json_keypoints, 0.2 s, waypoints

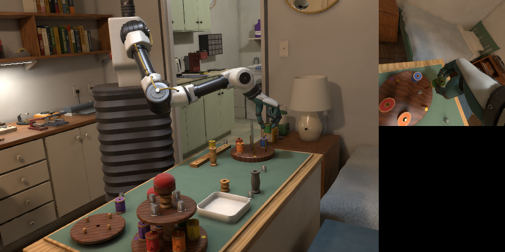R 496 -418 141, 0 0 -100, 100 3 0, 22, tips 15 29 124, 24 66 125, 6 64 126, -10 43 56, -22 41 51. Base. Camera 16 -1673 479, 13 96 -24, 99 -15 -7
{"arm": {"points": [495.3, -418.4, 260.8, 474.8, -419.0, 140.7, 516.4, -417.9, 140.8], "thumb": [15.0, 28.6, 124.4], "index": [24.2, 65.9, 125.3], "middle": [5.9, 64.5, 125.6], "ring": [-10.2, 42.6, 55.9], "little": [-21.8, 41.5, 51.0]}, "base": [0.0, 0.0, 0.000]}

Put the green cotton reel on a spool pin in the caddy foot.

{"arm": {"points": [493.6, -419.6, 256.6, 480.3, -419.6, 136.5, 507.3, -418.8, 136.6], "thumb": [15.9, 40.1, 121.3], "index": [23.1, 58.9, 123.6], "middle": [5.9, 60.2, 123.5], "ring": [-10.4, 42.8, 55.5], "little": [-21.2, 40.8, 50.9]}, "base": [0.0, 0.1, 0.000]}
